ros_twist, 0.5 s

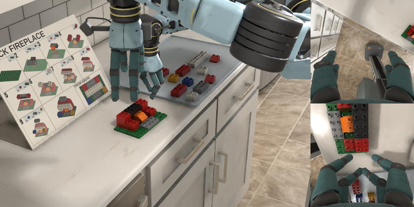R 467 -223 982, 2 -1 -100, 86 -51 3, 41, tips 19 -28 131, 19 29 131, -19 5 131, -19 -4 131. L 453 291 1273, 0 0 -100, 0 -100 0, 112, tips 19 66 131, 19 -66 131, -19 -66 131, -19 66 131. Base. Camera 315 1206 1726, 8 -87 -48, -100 -8 -1

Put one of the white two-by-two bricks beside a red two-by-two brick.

right_twist: {linear: {x: -0.156, y: -0.220, z: 0.018}, angular: {x: 0.02, y: 0.01, z: -1.21}}
right_gripper: {position: 0.040}
right_thumb: {thumb_x: 0.000, thumb_y: 0.000, thumb_z: 0.000}
right_index: {index_x: 0.000, index_y: 0.000, index_z: 0.000}
right_middle: {middle_x: 0.000, middle_y: 0.000, middle_z: 0.000}
right_ring: {ring_x: 0.000, ring_y: 0.000, ring_z: 0.000}
left_twist: {linear: {x: -0.001, y: -0.002, z: 0.001}, angular: {x: 0.00, y: 0.00, z: 0.00}}
left_gripper: {position: 0.112}
left_thumb: {thumb_x: 0.000, thumb_y: 0.000, thumb_z: 0.000}
left_index: {index_x: 0.000, index_y: 0.000, index_z: 0.000}
left_middle: {middle_x: 0.000, middle_y: 0.000, middle_z: 0.000}
left_ring: {ring_x: 0.000, ring_y: 0.000, ring_z: 0.000}
cmd_vel: {linear: {x: 0.000, y: 0.000}, angular: {z: 0.000}}
